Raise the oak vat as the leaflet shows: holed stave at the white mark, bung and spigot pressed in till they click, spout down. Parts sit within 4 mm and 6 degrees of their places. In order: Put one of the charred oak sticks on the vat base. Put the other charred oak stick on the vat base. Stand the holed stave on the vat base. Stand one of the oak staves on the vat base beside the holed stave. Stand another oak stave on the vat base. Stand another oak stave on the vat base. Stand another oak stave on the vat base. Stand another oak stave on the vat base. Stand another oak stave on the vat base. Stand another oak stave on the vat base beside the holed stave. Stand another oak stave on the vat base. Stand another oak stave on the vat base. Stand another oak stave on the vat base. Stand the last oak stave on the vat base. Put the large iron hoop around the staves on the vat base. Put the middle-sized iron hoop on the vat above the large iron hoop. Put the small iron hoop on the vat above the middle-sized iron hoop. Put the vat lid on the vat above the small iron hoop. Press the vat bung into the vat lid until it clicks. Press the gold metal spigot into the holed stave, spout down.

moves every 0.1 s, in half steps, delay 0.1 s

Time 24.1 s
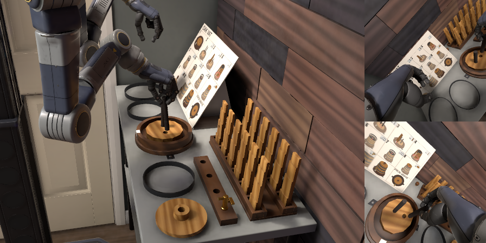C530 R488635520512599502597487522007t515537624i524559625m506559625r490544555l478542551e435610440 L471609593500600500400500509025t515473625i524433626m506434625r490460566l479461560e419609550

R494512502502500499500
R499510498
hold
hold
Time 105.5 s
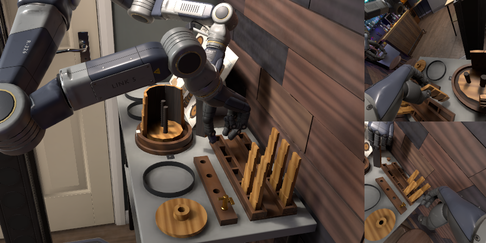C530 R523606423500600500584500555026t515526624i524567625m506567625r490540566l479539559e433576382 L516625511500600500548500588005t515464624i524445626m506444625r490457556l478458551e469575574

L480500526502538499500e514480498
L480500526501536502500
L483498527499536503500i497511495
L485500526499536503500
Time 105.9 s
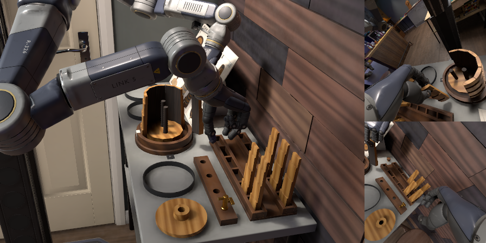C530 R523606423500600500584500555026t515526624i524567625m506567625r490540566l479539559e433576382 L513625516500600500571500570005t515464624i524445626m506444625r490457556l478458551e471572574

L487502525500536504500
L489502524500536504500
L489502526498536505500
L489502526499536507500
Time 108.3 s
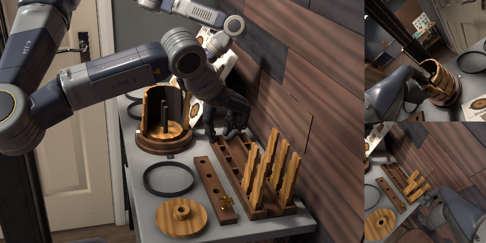C530 R523606423500600500584500555026t515526624i524567625m506567625r490540566l479539559e433576382 L508629533488599499596512526005t514464624i523445626m506444625r490457556l478458551e476567571

L490508502501500493500
L478508499502500488500
L480504498501500491500i498510496
hold
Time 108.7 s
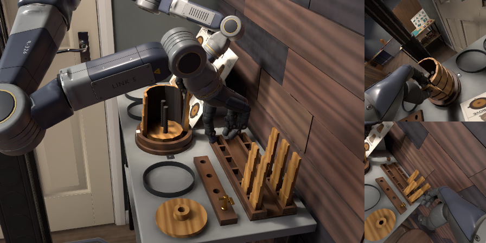C530 R523606423500600500584500555026t515526624i524567625m506567625r490540566l479539559e433576382 L506631533492600500596507526005t514464624i523445625m506444625r490457556l478458551e473568574

hold
hold
R505502511500502500500 L494508500501498497500
R513504521t500505499i499498499m500498499r500500499l500500499 L487516501501498493500
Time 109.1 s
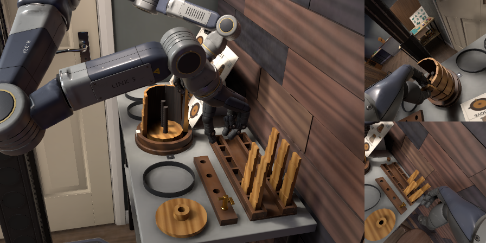C530 R523606423500600500584500555026t515526624i524567625m506567625r490540566l479539559e433576382 L505631533494600500596506526005t514464624i523445626m506444625r490457556l478458551e473569575

R525508537500506500500t501500500i499500500m500501500r499500500l500501500 L484518503503498492500e489504515
R538514553499510498500t500505499i500498500m500499500r500500499 L486516502501498493500t502487495i499508497m500506497
R550520566499512498500t501508498i500496499m500496499r500500498l500500498 L492510501500498496500t501495499i500503499m500502499
R556522572500514500500t501512497i499494499m500494499r500500497l501500497e582510520 L496500500t500501500i500499500m500499500
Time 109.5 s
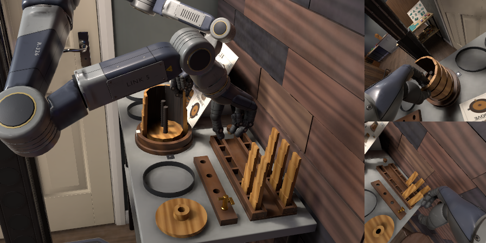C530 R529609431500600500586500551023t515529624i523566625m506567625r490540566l479540559e441578383 L503635533499600501596501528005t514464624i524445626m506444625r490457556l478458551e470570578

R560522575500514500500t500495501i500502501m500501501r500500501l500499501e585508527 L498488501t500502500i499497500m500498500
R559522577499514498500l500500502e584510534 L498476501t500503500i500497500m500497500
R559522577501514497500l500500502e583510541 L496454502t500503500i500496500m500496500
R558522575501514497500e580508546 L496434502t500506500i500491500m500492500r500501504l500501504e510458519
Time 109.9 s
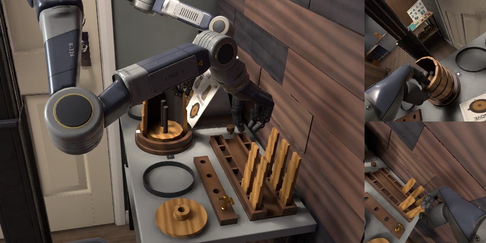C530 R543614447499600500591501541020t516530623i523565625m506565625r490540565l479539559e459580388 L503633532499600502596500528010t514467625i524443626m506442625r490457556l478458551e470570579

R558522575499514498500e579504553 L496426502t501505500r500501503l500501503e518438523
R558522575499514498500e577500559 L496430502t501503500r500502506l501502505e517434519
R558522575499514498500e572496563 L496448502l500500503e512450512
R556522572499514498500e566494563 L496468502l500499503e507470506
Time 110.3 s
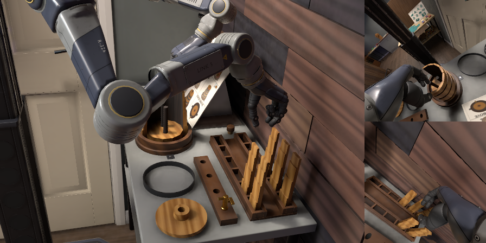C530 R556620464499600500595501532024t515527624i523566626m506566625r490540566l479539559e477580400 L503618532500600502596500528024t515473625i524434626m506434625r490459560l478460554e473559584

R546528557501510497500e550496557 L498484501r500500502l500500502e504486500
R532532541501508497500 Lr500500502
R516528522 Lr500500502
R503522507 Lr500500502l501500501
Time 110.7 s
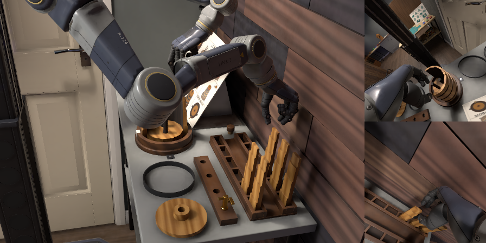C530 R567626477500600500597500524024t515527624i523566626m506566625r490540566l479539559e487580412 L503614533500600502596500528024t515473625i524434626m506434625r490460564l478460558e474554585

R498512501 Lr500500502
R497504499
Ll500501501
hold
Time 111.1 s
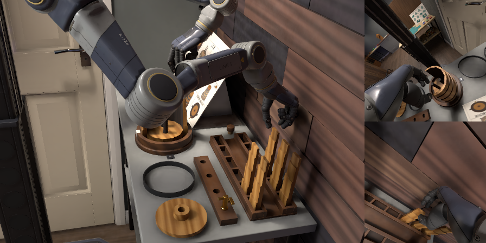C530 R567630478500600500597500523024t515527624i523566626m506566625r490540566l479539559e487581414 L503614532500600502596500528024t515473625i524434626m506434625r490460566l479460559e474554585

hold
hold
R497496499
hold
hold
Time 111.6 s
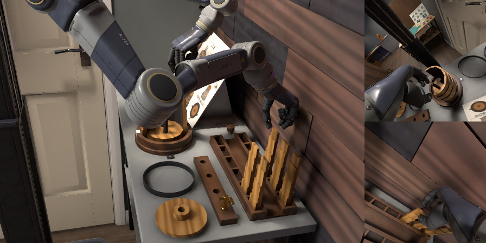C530 R568630478500600500597500523024t515527624i523566626m506566625r490540566l479539559e487581413 L503614532499600502596500528024t515473625i524434626m506434625r490460566l478461560e474555585

hold
L496500500
L495502498499498498500
L492504492501496497500e494514500
L488508488503492497500e492528497
L485510480502488495500e486538497
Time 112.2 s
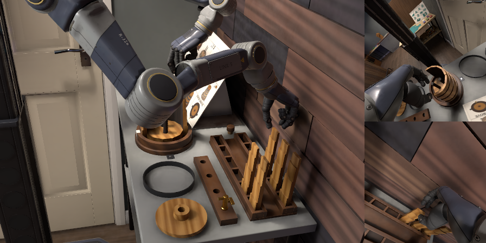C530 R568629478500600500597500523024t515527624i523566626m506566625r490540566l479539559e487581413 L503614532501600502595499530024t515473625i524434626m506434625r490460566l478461560e473556585

L485510476501482491500e481546497
L486510473500476489500e475554498
L489510470501470487500e471562493
L494504470499462487500e464568487
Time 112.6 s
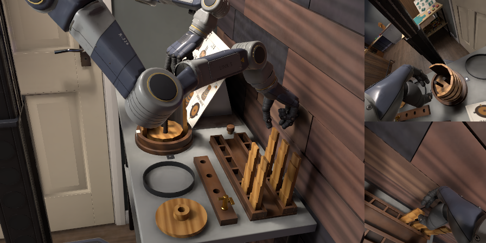C530 R568630478500600500597500523024t515527624i523566626m506566625r490540566l479539559e487581413 L500617527506600503590493542024t515473625i524434626m506434625r490460566l478461560e469566585

L497498473496452486500e454572485
L503494477496444484500e447574481
L509488485493434483500e442574475
L514482498492424486500e436572471
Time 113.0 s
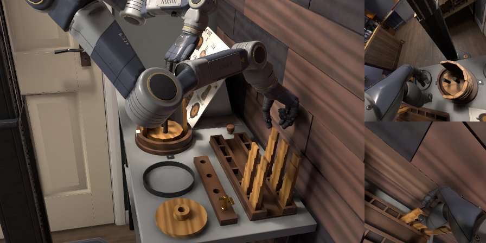C530 R568629478500600500597500523024t515527624i523566626m506566625r490540566l479539559e487581413 L501617520515599506569485571024t515473625i524434626m506434625r490460566l478461560e459582582

L517478515489416489500e432568463
L518478532488408492500e428564459
L517480549485402495500e424558454
L512482569484398498500e424548450
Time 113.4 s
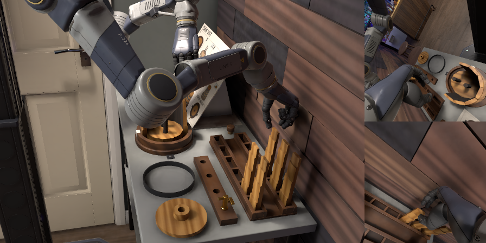C530 R568630478500600500597500523024t515527624i523566626m506566625r490540566l479539559e487581413 L505613523518598509511489599024t515473625i524434626m506434625r490460566l478461560e443597574

L502486586483394501500e425540445
L489492596484394503500e428534444
L475498604484398504500e433526444
L463502607486404504500e438516446
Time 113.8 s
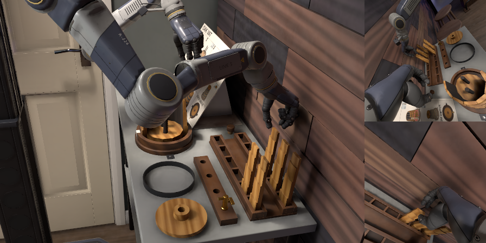C530 R568630478500600500597500523024t515527624i523566626m506566625r490540566l479539559e487581413 L505610541511599508435501576024t515473625i524434626m506434625r490460566l478461560e426607561

L452504603489408505500e443510448
L444506593491416504500
L440508584493426505500
L441506571495438504500
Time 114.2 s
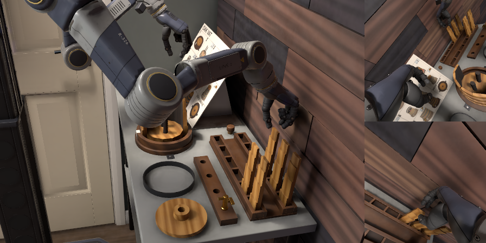C530 R568629478500600500597500523024t515527624i523566626m506566625r490540566l479539559e487581414 L495611564504600502401503515024t515473625i524434626m506434625r490460566l478461560e413610549

L445504556497450503500
L455502543499462503500
L469500528499474503500
L484500513501486502500
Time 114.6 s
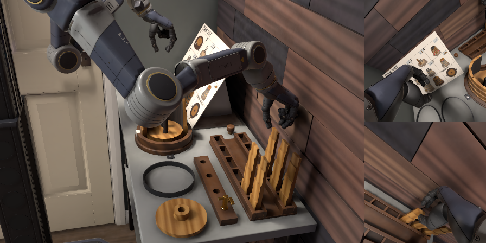C530 R567629478500600500597500523024t515527624i523566626m506566625r490540566l479539559e487581414 L483612577501600500403501474024t515473625i524434626m506434625r490460566l478461560e406609542

hold
L497500499
hold
hold
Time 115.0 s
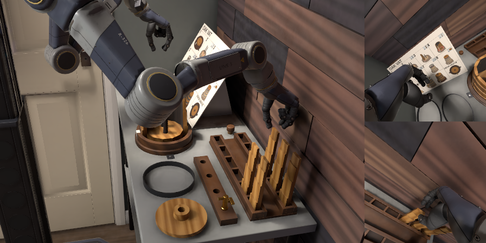C530 R568629478500600500597500523024t515527624i523566626m506566625r490540566l479539559e488581414 L481612579500600500405500468024t515473625i524434626m506434625r490460566l478461560e406609541

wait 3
L499500498
hold
hold
R497504499500502500500
R497514499
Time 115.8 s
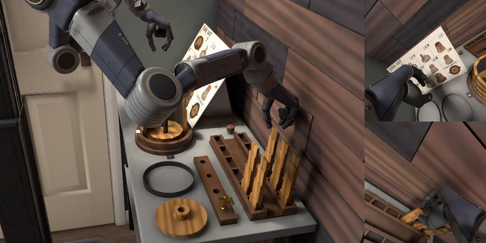C530 R568629478500600500597500523024t515527624i523566626m506566625r490540566l479539559e487581414 L481612579500600500405500469024t515473625i524434626m506434625r490460566l478461560e405609541

R496524502
R496530500t500504500i500495500m500496500
R497526499i500494500m500495500
R497518499t500504500i500494500m500495500
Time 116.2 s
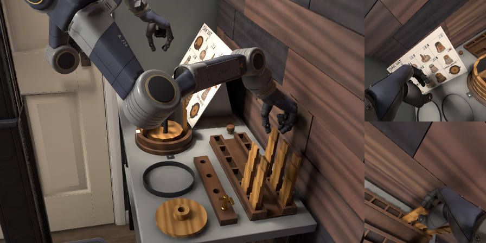C530 R567634478500600500597500523022t515528624i524565626m506566625r490540566l479539559e486583415 L481612579500600500405500469024t515473625i524434626m506434625r490460566l478461560e405609541

Rt500504501i500494500m500495500
Ri500494500m500495500
Rt500504500i500493500m500495500
Rt500506500i500493500m500495500
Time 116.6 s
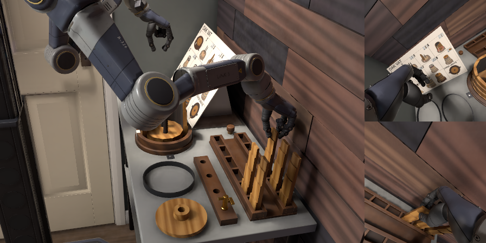C530 R567637477500600500597500523010t515533625i524557626m506559626r490540566l479539559e486583415 L481612579500600500405500469024t515473625i524434626m506434625r490460566l478461560e405609541

Rt500502499i500498499m500495500
Rt500505498i499495498m500498499
Rt501513496i498493497m500496497r500501498l500500499
Rt502520494i498491497m500494496r500500497l500500497
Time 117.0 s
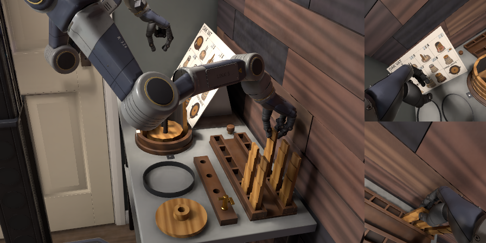C530 R567637477500600500597500523007t515533625i524554626m506555626r490540566l479539559e486583415 L481612579500600500405500469024t515473625i524434626m506434625r490460566l478461560e405609541

R498488501t502521493i498490496m500493496r500500497l501500497
R498474501t502519493r500500497
R496454500i497489496m499492496r500500497l501501498e514480492
R490442502r500500497l500500498
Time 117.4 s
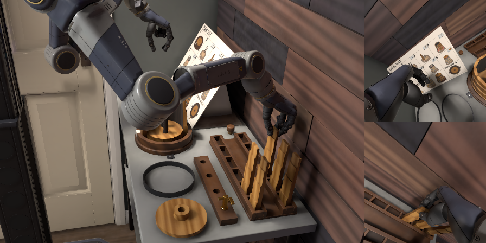C530 R567635478500600500597500523004t515535625i525553626m507556625r490540562l479539556e486583415 L481612579500600500405500469024t515473625i524434626m506434625r490460566l478461560e405609541

R474450511498494501500
R455470521498490501500r500500497l500500498
R432486529500486500500
R415496536501480502500e475518487
